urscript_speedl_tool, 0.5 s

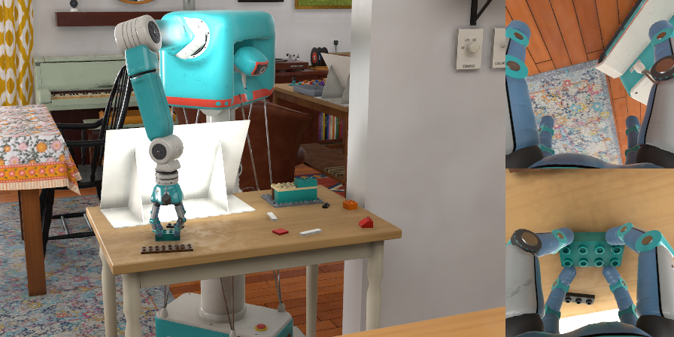R -221 573 1735, -1 100 0, -77 -1 64, 46, tips 0 -30 123, 29 0 123, 0 29 123, -30 0 123. L -78 863 2734, 5 100 -6, 78 -8 -62, 126, tips 0 73 123, 73 0 123, 0 -73 123, -73 0 123. Base. Camera 1339, 0 23 97, 100 0 0

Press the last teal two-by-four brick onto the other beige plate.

speedl(in_tool([0.000, 0.000, -0.008, 0.00, 0.00, 0.00]), a=5) # right
rq_move(207) # right
set_thumb([0.000, 0.039, -0.020]) # right
set_index([-0.057, 0.000, -0.032]) # right
set_middle([0.000, -0.056, -0.034]) # right
set_ring([0.057, 0.000, -0.033]) # right
speedl(in_tool([0.000, 0.000, 0.000, 0.00, 0.00, 0.00]), a=5) # left
rq_move(0) # left
set_thumb([0.000, 0.000, 0.000]) # left
set_index([0.000, 0.000, 0.000]) # left
set_middle([0.000, 0.000, 0.000]) # left
set_ring([0.000, 0.000, 0.000]) # left
set_base([0.000, 0.000, 0.000])
